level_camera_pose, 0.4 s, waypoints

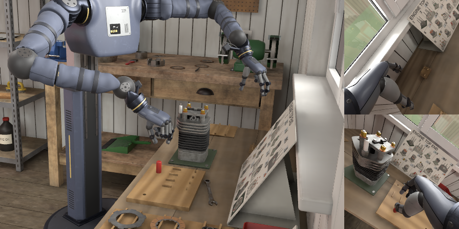R -16 505 1358, 11 99 10, 98 -9 -17, 15, tips 15 25 124, 15 68 125, 6 43 74, -10 40 66, -21 39 59. L 341 401 1697, -1 100 0, -74 -1 68, 94, tips 15 8 124, 24 -101 125, 6 -101 125, -10 -41 66, -21 -39 60. Base. Camera 608, 1 29 96, 100 -4 0
R496626589511599510598491483015t500500500i500500500m500500500r500500500l500500500 L585600674499600500426499568094t500500500i500500500m500500500r500500500l500500500 B500500500

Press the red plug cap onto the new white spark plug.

R495632583501600501600499506015 L585600674499600500427499568094m500501500
